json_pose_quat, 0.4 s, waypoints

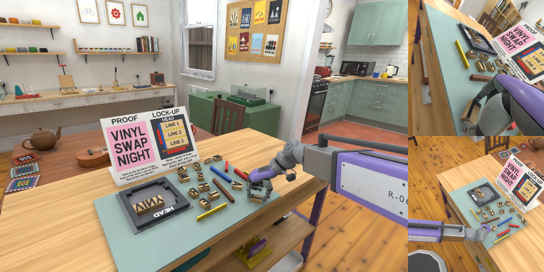R 647 -80 31, 0 0 -100, 66 75 0, 23, tips 15 17 122, 15 74 123, 7 37 87, -8 31 78, -18 32 70. Base. Camera 144 388 550, 83 -40 -38, -43 -90 1
{"arm": {"position": [0.647, -0.080, 0.031], "rotation": [0.002, -0.353, -0.936, 0.000], "gripper": 0.023, "thumb": [0.015, 0.017, 0.122], "index": [0.015, 0.074, 0.123], "middle": [0.007, 0.037, 0.087], "ring": [-0.008, 0.031, 0.078], "little": [-0.018, 0.032, 0.070]}, "base": [0.000, 0.000, 0.000]}

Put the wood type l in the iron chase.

{"arm": {"position": [0.646, -0.081, 0.031], "gripper": 0.005, "thumb": [0.015, 0.022, 0.121], "index": [0.016, 0.066, 0.122], "middle": [0.007, 0.033, 0.080], "ring": [-0.008, 0.030, 0.072], "little": [-0.016, 0.031, 0.064]}}
